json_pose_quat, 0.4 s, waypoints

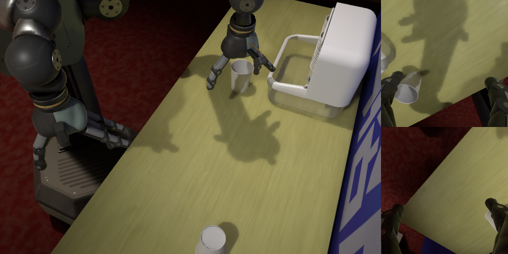R 562 73 226, 3 0 -100, -3 100 0, 123, tips 0 -71 145, 23 101 131, 0 69 147, -23 101 131. L 418 498 182, -2 -1 -100, 8 -100 1, 123, tips 0 72 145, 23 -102 129, 0 -69 147, -23 -102 129. Camera 1015 163 781, -61 21 -77, 34 94 -1
{"right": {"position": [0.562, 0.073, 0.226], "rotation": [0.016, -0.015, 1.000, 0.002], "gripper": 0.123, "thumb": [0.000, -0.071, 0.145], "index": [0.023, 0.101, 0.131], "middle": [0.000, 0.069, 0.147], "ring": [-0.023, 0.101, 0.131]}, "left": {"position": [0.418, 0.498, 0.182], "rotation": [0.004, 0.999, 0.042, -0.012], "gripper": 0.123, "thumb": [0.000, 0.072, 0.145], "index": [0.023, -0.102, 0.129], "middle": [0.000, -0.069, 0.147], "ring": [-0.023, -0.102, 0.129]}}

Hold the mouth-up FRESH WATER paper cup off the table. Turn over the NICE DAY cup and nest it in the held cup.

{"right": {"position": [0.594, 0.106, 0.197], "rotation": [0.115, -0.096, 0.989, 0.017], "gripper": 0.095, "thumb": [0.000, -0.063, 0.146], "index": [0.023, 0.101, 0.130], "middle": [0.000, 0.055, 0.148], "ring": [-0.023, 0.101, 0.130]}, "left": {"position": [0.386, 0.522, 0.170], "rotation": [0.033, 0.961, 0.265, -0.072], "gripper": 0.094, "thumb": [0.000, 0.063, 0.146], "index": [0.023, -0.101, 0.130], "middle": [0.000, -0.055, 0.148], "ring": [-0.023, -0.101, 0.130]}}
